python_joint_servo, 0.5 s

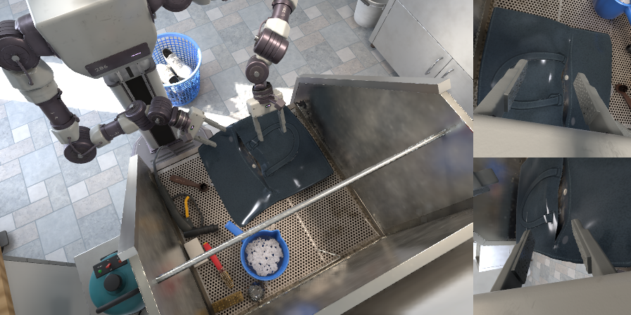R joints 19 10 -85 115 25 -58 -121, 346 192 118, 51 65 -56, 30 -74 -60, 58. L joints 27 80 -48 133 -44 -42 -66, 442 347 176, 61 -5 -79, -7 -100 0, 73. Torso joints 839. Camera 811 48 1142, -34 15 -93, 45 89 -2
right.servo_j([0.329, 0.179, -1.476, 2.003, 0.444, -1.005, -2.107])
right.gripper.move(0.058)
left.servo_j([0.479, 1.400, -0.837, 2.330, -0.772, -0.738, -1.149])
left.gripper.move(0.073)
torso.move(0.839)

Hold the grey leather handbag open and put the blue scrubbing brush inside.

finish()
